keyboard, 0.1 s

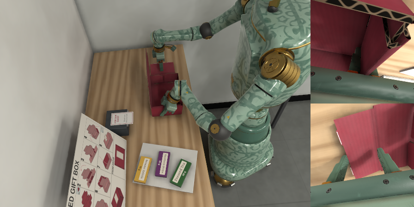R -49 1063 1155, 1 100 -4, 6 -4 -100, 65. L -50 1074 796, -48 88 -3, 4 -1 -100, 8. Base. Camera 1099, -6 78 62, 100 8 0

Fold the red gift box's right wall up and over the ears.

R> r7 s4 x1 L> x8
